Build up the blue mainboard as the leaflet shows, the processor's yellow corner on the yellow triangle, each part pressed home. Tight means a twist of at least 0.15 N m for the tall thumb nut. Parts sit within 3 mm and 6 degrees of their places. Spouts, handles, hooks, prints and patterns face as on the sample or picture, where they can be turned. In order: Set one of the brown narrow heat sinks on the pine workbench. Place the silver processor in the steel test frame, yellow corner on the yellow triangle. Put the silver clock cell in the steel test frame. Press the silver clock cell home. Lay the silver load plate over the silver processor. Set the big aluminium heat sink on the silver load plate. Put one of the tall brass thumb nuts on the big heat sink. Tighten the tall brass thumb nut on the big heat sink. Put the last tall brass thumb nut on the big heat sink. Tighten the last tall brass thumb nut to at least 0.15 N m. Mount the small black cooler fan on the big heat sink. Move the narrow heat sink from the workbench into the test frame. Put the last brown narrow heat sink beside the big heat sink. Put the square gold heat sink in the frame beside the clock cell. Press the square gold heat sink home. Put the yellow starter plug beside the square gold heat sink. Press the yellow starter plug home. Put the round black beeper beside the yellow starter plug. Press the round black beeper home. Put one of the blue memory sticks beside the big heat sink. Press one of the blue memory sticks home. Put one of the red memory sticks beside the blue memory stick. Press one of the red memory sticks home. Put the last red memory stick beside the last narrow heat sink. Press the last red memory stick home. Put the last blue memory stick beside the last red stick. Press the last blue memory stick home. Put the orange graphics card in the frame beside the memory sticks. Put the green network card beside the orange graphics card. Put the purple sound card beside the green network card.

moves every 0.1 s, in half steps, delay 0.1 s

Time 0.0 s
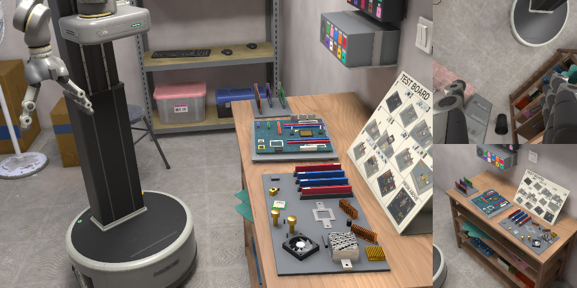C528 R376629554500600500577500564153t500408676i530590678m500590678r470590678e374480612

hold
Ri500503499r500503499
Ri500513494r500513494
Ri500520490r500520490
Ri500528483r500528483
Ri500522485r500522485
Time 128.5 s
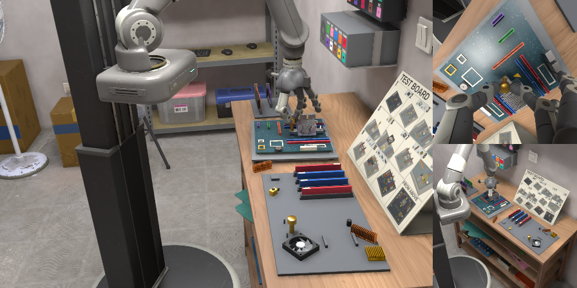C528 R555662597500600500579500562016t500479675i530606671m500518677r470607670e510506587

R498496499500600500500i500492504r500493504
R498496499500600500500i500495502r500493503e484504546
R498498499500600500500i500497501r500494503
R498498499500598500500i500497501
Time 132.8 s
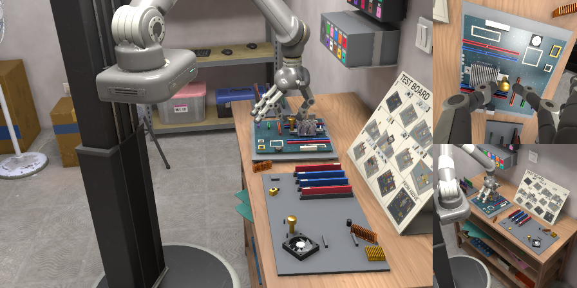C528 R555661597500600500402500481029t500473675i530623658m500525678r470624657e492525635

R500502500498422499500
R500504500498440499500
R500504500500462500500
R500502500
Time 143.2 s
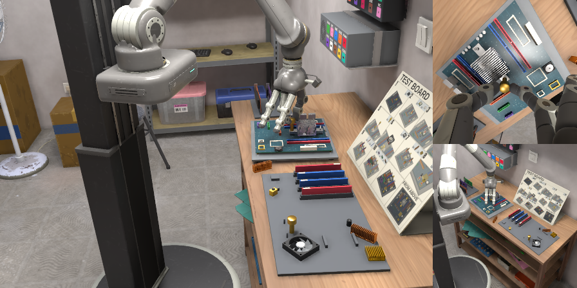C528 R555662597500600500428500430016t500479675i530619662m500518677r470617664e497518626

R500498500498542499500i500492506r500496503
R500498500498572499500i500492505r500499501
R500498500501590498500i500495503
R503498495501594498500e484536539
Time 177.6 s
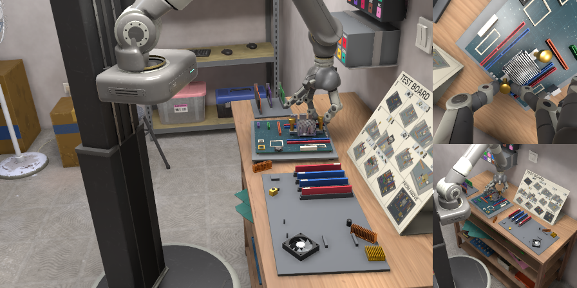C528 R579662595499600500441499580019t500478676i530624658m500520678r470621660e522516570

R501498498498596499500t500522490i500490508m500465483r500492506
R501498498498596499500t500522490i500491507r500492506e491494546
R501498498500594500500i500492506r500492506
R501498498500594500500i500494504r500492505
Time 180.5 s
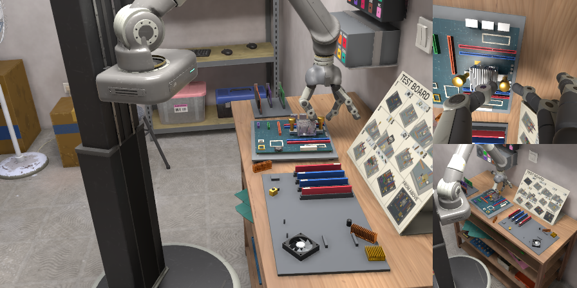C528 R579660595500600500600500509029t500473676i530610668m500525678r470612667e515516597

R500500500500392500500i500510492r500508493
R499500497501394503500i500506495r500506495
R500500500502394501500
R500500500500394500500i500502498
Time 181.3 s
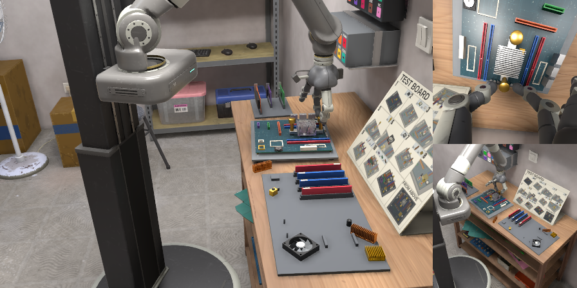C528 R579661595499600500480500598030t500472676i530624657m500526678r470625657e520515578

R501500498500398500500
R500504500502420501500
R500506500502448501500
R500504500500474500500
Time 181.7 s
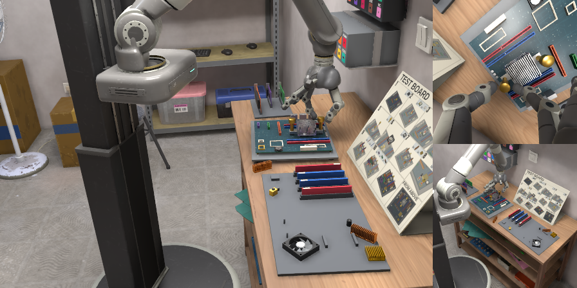C528 R579661595499600500422499563030t500472676i530624657m500526678r470625657e522516569

hold
R499500502
hold
hold
hold
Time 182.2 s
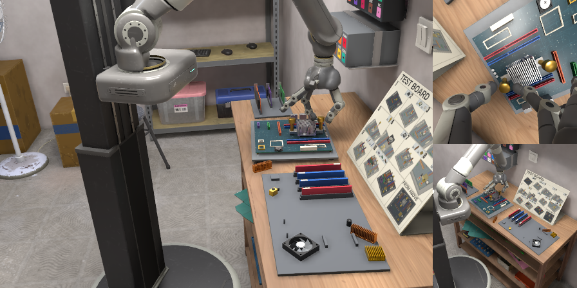C528 R579662595499600500418500557030t500472676i530624657m500526678r470625657e522517568

R500500500500504500500t500509500m500491500
R500500500500506500500t500503499m500496499
R499500502500512500500t500510497i500496504m500485495r500497502
R500500500500524500500t500501500i500501500m500495500r500500499
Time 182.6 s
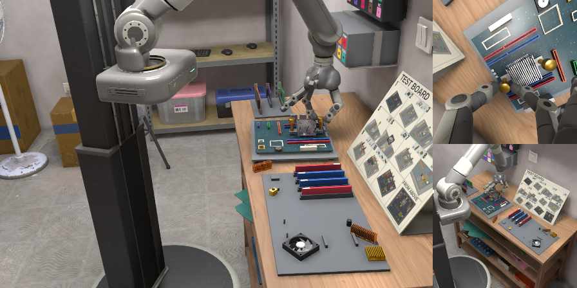C528 R579662595499600500420500560021t500476676i530624657m500521678r470624657e522517568

R500498500500552500500t500505499i500499501m500494499r500500499
R500498500500580500500t500513495i500497502m500482493r500496503
R500500500498592499500t500521491i500493506m500470485e491494542
R499500497498594499500t500522490i500492506m500469484r500493506
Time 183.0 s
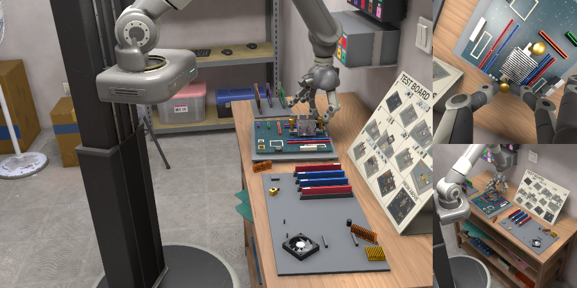C528 R579662595499600500456500590018t500478675i530619662m500518678r470621659e521516572

R498498499500596500500t500522491i500493505m500468484r500492506
R498498499500596500500i500495504r500492506
R498498499498594499500i500498501r500492505
R498498499498594499500r500492505e491500546
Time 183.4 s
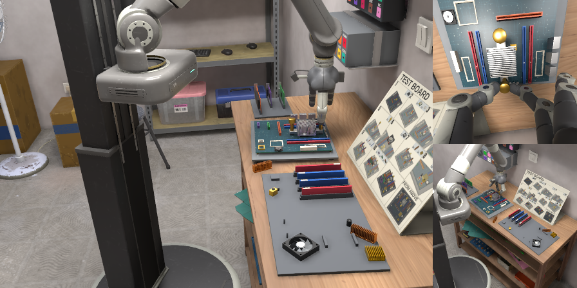C528 R579662595499600500529500596016t500479675i530608670m500518677r470612666e520515580

R498498499500594500500r500492505
R498498499500594500500i500495503r500492505
R498498499499594502500i500494504r500492504
R498498499497594501500i500494504r500492504
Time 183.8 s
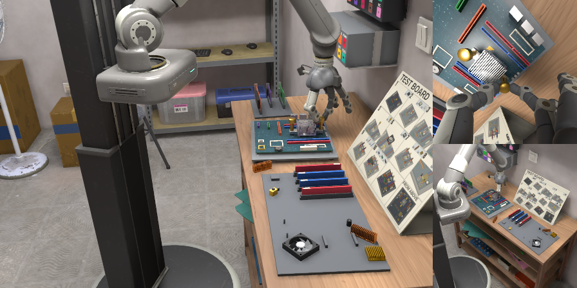C528 R579662595500600500586500551016t500479675i530606671m500518677r470603672e518515589

R497498501498594499500i500497502r500493504
R497498501500594500500i500499500
R498498499500594500500
R499498502500590500500e487512548
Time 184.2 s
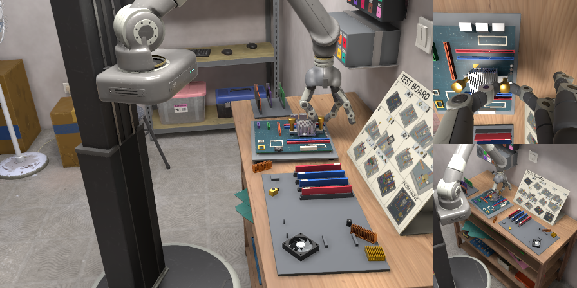C528 R579662595500600500596500471016t500479675i530602674m500518677r470595676e515517600

R499498502500568500500i500498501
R499498502499544502500i500496502
R499498502499522502500
hold
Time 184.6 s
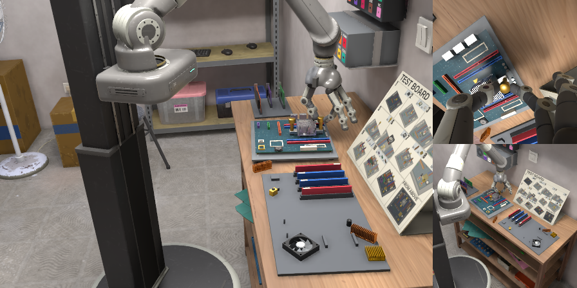C528 R579662595499600500578501438016t500479675i530600674m500518677r470595676e514519605

hold
R499498502500496500500t500516494i500498500m500475489
R499498502500492500500t500506498i500499500m500491497
R499494502500488500500t500499500i500501500m500501500
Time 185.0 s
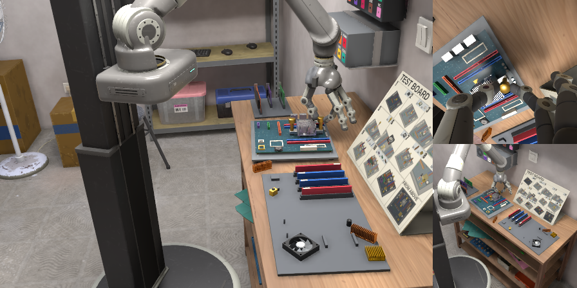C528 R579662595499600499579500439017t500479675i530597675m500518677r470595676e514520606

R499492502500478500500t500498500m500502500
R500492500501444498500t500496500i500501500m500502500
R499496497501408498500t500496500m500502500
R499500497502394501500t500497500
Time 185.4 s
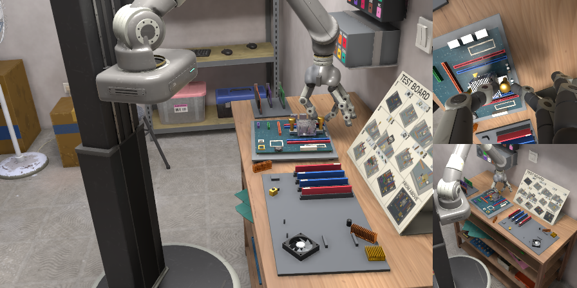C528 R579661596500600499595499467023t500476675i530599675m500522678r470595677e514517603

R499500497502394501500i500503498m500502500r500504498
R501500498500394500500t500499500i500514491m500502500r500516491
R498500499500392500500t500499500i500516490m500502500r500522486
R500500500500392500500t500499500i500516489r500521486
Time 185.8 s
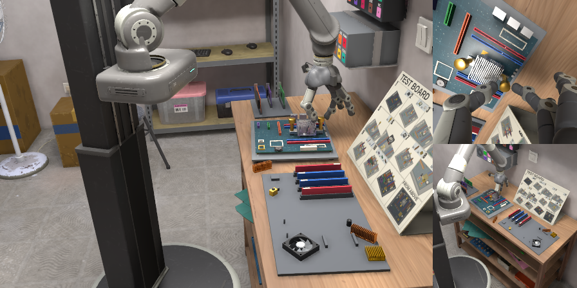C528 R579661595500600500587500549027t500474675i530606671m500524678r470604672e517515592

R500500500500394500500t500499500i500514490m500501500r500514490
R500498500500394500500i500510492r500509494e507500462
R498498499500394500500r500505496
R498500499500394500500i500502498
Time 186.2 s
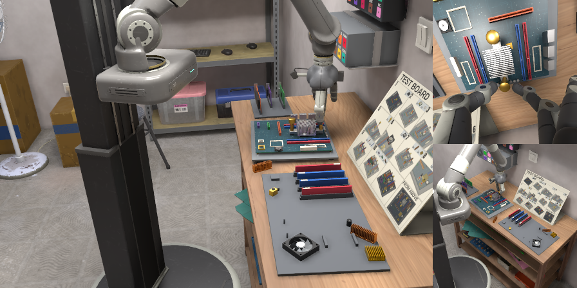C528 R579661595500600500522500597029t500473675i530622659m500525678r470623659e519514582

R501500498500394500500i500504496r500501499
R501500498500394500500r500504497
R500500500500398500500
R499504502500420500500r500502498
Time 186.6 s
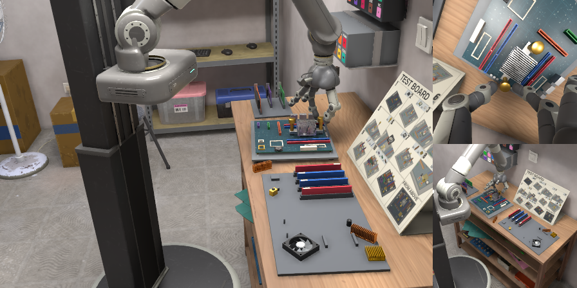C528 R579661595500600500443500582029t500473676i530621660m500525678r470623658e521515572

R499508502500448500500i500505496e506508490
R500506500500474500500
Ri500503497
hold
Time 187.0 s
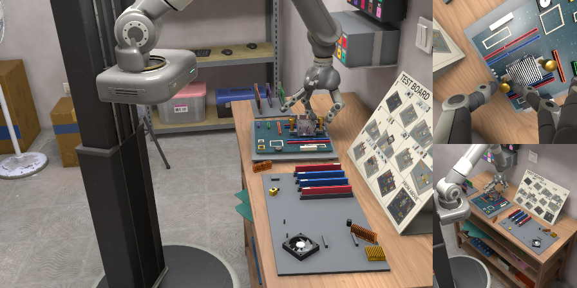C528 R579662595500600500418500557029t500473676i530625656m500525678r470625657e522516568

hold
R500500500500504500500t500508500m500491500
R499500502500508500500t500511500m500488500
R500500500500512500500t500502500i500499501m500498499
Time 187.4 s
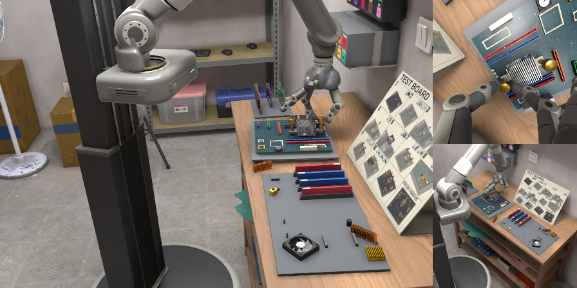C528 R579662595500600500420500559023t500476676i530625656m500522678r470625657e522516568

R500500500500522500500t500506498i500497503m500491496r500497502
R498500499500552500500t500513494i500493506m500478489r500493506
R498500499500582500500t500521490i500493506m500467483r500493506
R500498500500594500500i500492506m500468484r500492506
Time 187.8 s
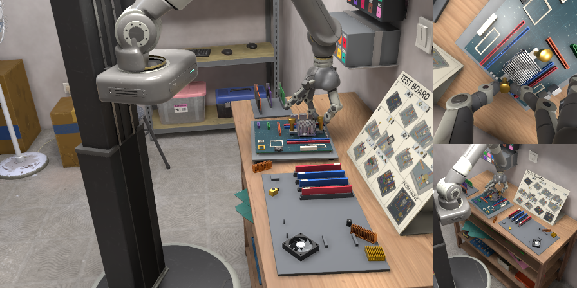C528 R579662595500600500441500581017t500478675i530621660m500519677r470621660e521516571

R498498499500594500500t500521491i500492506m500468485r500492506
R498498499500594500500i500492506r500492506
R498496499500594500500i500492505r500492505
R498496499500594500500i500492505r500492505e490496543
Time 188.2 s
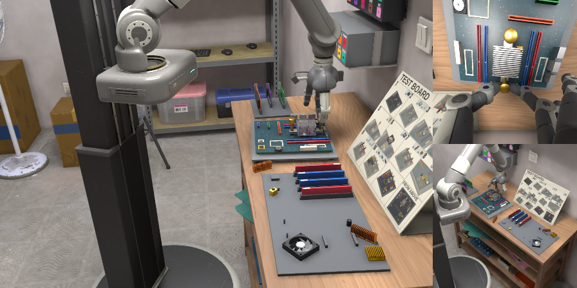C528 R579662595500600500511500599016t500479675i530612667m500518677r470611667e520515578

R498498499500596500500i500492505r500492505
R498498499500594500500i500492505r500492505
R498496499500594500500i500492504r500492504
R498498499500594500500
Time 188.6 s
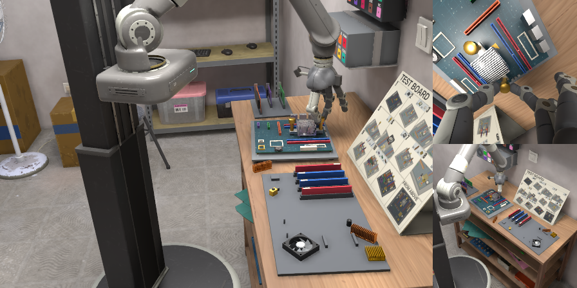C528 R579662595500600500575499566016t500479675i530602673m500518677r470602673e518515587

R500498500500594500500
R500496500499594502500i500496501r500497501
R500498500500594500500
R498498499500594500500e487510546
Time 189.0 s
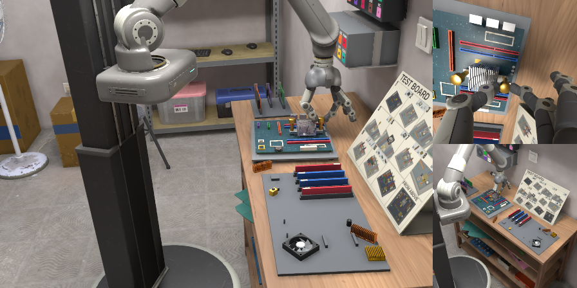C528 R579662595500600500600500498016t500479675i530596676m500518677r470596676e516516595

R499496502500590500500
R499498502500568500500
R499498502500542500500
R499496502500520500500
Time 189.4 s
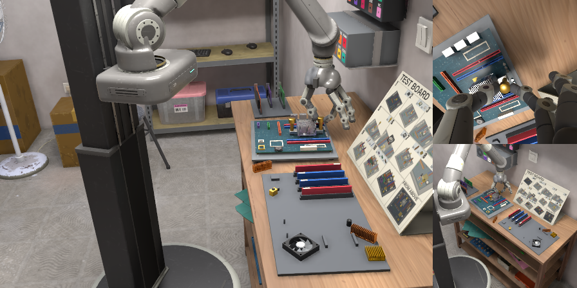C528 R579662595500600500581500442016t500479675i530594676m500518677r470595676e514519604

hold
hold
R500496500502496501500t500516494m500475489
R500496500502492501500t500505498m500491497
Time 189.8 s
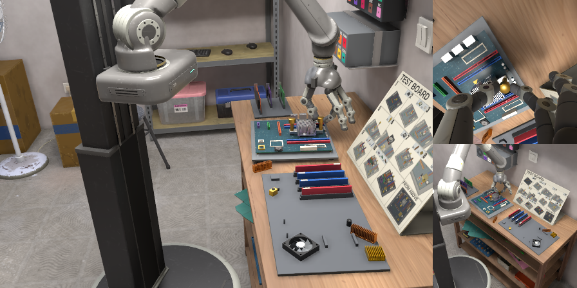C528 R579662595500600500578500437016t500479675i530594676m500518677r470595676e514519605

R499494502500488500500t500499500m500501500
R499490502500478500500t500498500m500502500
R499492502500444500500t500497500m500503500
R498498499500410500500t500497500
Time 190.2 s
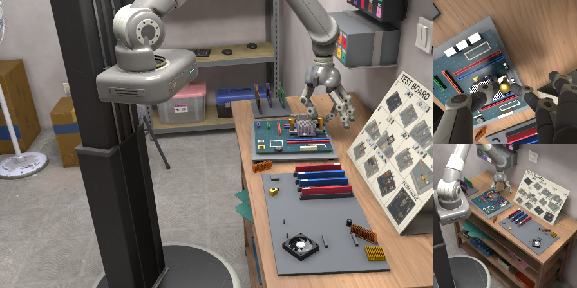C528 R579661596500600500587500451021t500477675i530594676m500521678r470595676e514518604

R499500495500396500500i500502499m500503500r500502499
R500500496502394501500
R501500498502394501500t500498500i500513493r500514493
R500500500500394500500i500516491r500520488e510496464
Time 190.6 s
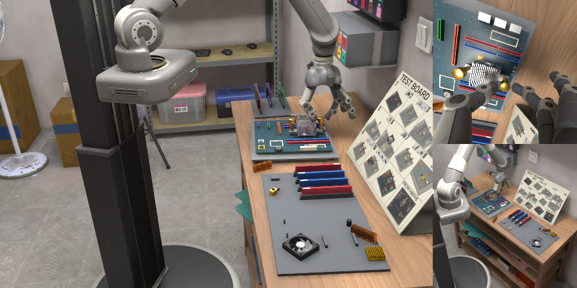C528 R579661595500600501596500528027t500475675i530596675m500524678r470597675e516515593

R500500500500394500500i500521487m500501500r500519488
R499500502500394500500t500499500i500514491r500515489
R501498498500394500500i500509494r500510492
R499498497500394500500i500506495r500507495
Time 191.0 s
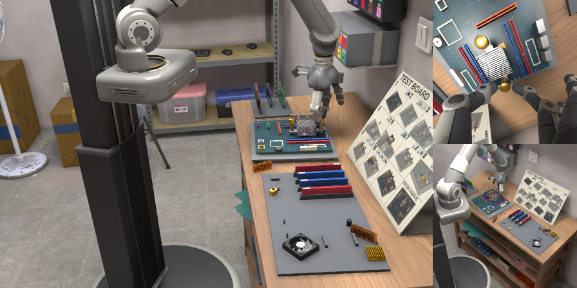C528 R579661595500600500543500590029t500473675i530617663m500525678r470619662e518514584

R500500500501394498500i500506495r500504497
R500500500501394498500i500505496
R500500500500394500500i500503498
R500500500500400500500i500502499e508506467
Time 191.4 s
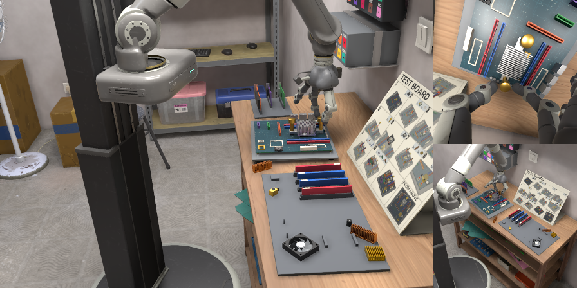C528 R579661595500600500462500593029t500473675i530624657m500525678r470625657e520515574

R500504500500422500500
R498508499500448500500
R499506502500474500500
hold
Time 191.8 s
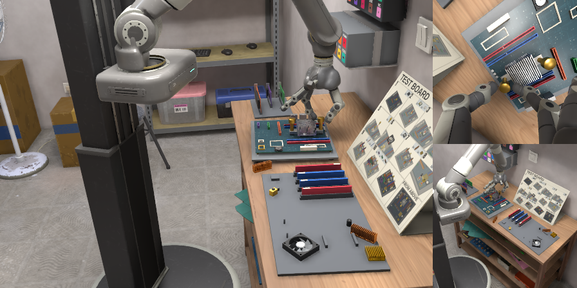C528 R579662595500600500420500560029t500473675i530625657m500525678r470624657e522516568

R499498502500500500500
R499500497
R501500498
Rt500503500m500496500
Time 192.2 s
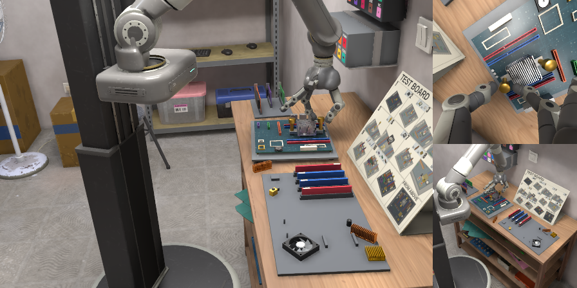C528 R579662595500600500419500559029t500473675i530625657m500525678r470624657e522516568

R500500500500504500500t500511500m500488500
R499500502500508500500
R499500502500512500500t500503499i500499501m500495498
R500500500500522500500t500508496i500497503m500484492r500497502
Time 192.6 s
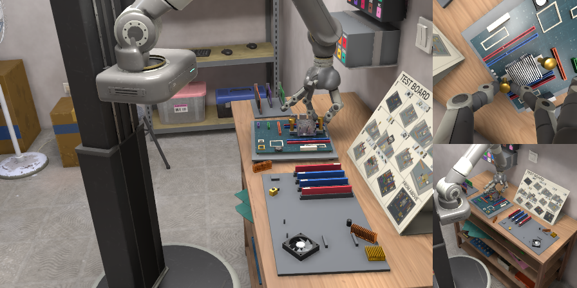C528 R579662595500600500422500563019t500478676i530625657m500520679r470624657e522516568

R500500500500552500500t500517492i500493506m500472486r500494505
R500498500500580500500t500521491i500491508m500468484r500493506
R500498500500592500500t500522491i500492506m500467484r500492506
R500498500500594500500i500492506r500492506e491494539
